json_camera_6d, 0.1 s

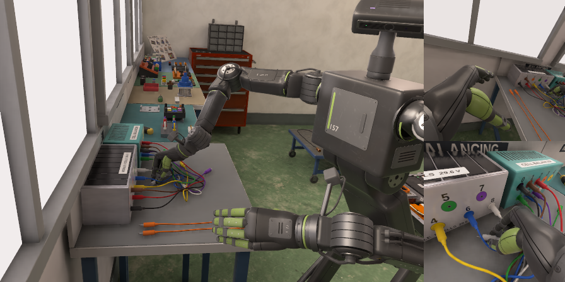R -199 136 1239, -37 93 1, -71 -29 63, 0, tips 14 36 125, 16 57 127, 6 44 69, -10 40 61, -21 40 56. L 66 164 729, -38 19 91, 92 18 34, 96, tips 15 12 123, 21 -106 124, 4 -106 125, -13 -107 122, -28 -104 102. Base. Camera 602, 6 -93 -36
{"right": {"position": [-0.199, 0.136, 1.239], "rotation": [-0.592, -0.228, -0.773, -0.715, -0.294, 0.635], "gripper": 0.000, "thumb": [0.014, 0.036, 0.125], "index": [0.016, 0.057, 0.127], "middle": [0.006, 0.044, 0.069], "ring": [-0.010, 0.040, 0.061], "little": [-0.021, 0.040, 0.056]}, "left": {"position": [0.066, 0.164, 0.729], "rotation": [0.094, -0.965, 0.246, 0.922, 0.177, 0.344], "gripper": 0.096, "thumb": [0.015, 0.012, 0.123], "index": [0.021, -0.106, 0.124], "middle": [0.004, -0.106, 0.125], "ring": [-0.013, -0.107, 0.122], "little": [-0.028, -0.104, 0.102]}, "base": [0.000, 0.000, 0.000]}

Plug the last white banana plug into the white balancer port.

{"right": {"position": [-0.196, 0.136, 1.246], "rotation": [-0.610, -0.225, -0.760, -0.700, -0.298, 0.650], "gripper": 0.000, "thumb": [0.017, 0.057, 0.117], "index": [0.020, 0.035, 0.118], "middle": [0.006, 0.044, 0.067], "ring": [-0.010, 0.040, 0.059], "little": [-0.021, 0.039, 0.054]}, "left": {"position": [0.066, 0.164, 0.729], "rotation": [0.093, -0.964, 0.247, 0.922, 0.177, 0.344], "gripper": 0.096, "thumb": [0.015, 0.012, 0.123], "index": [0.021, -0.106, 0.124], "middle": [0.004, -0.106, 0.125], "ring": [-0.013, -0.107, 0.122], "little": [-0.028, -0.104, 0.102]}, "base": [0.000, 0.000, 0.000]}
